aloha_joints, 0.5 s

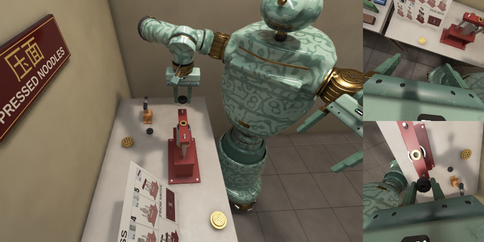R joints 120 45 -88 120 151 -120 -102, 407 -175 306, 0 0 -100, 64 -77 0, 36. L joints 87 69 -31 136 -119 122 -14, 388 248 378, 44 -30 -85, -62 -78 -5, 110. Torso joints 268. Base. Camera 806 177 734, -52 -47 -71, -67 74 0
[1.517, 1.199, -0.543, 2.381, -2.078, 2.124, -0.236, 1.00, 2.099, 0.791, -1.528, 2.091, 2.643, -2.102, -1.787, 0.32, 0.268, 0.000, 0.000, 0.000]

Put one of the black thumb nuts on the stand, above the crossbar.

[1.517, 1.198, -0.544, 2.381, -2.079, 2.124, -0.236, 1.00, 2.059, 0.798, -1.526, 2.113, 2.596, -2.082, -1.789, 0.27, 0.268, 0.000, 0.000, 0.000]
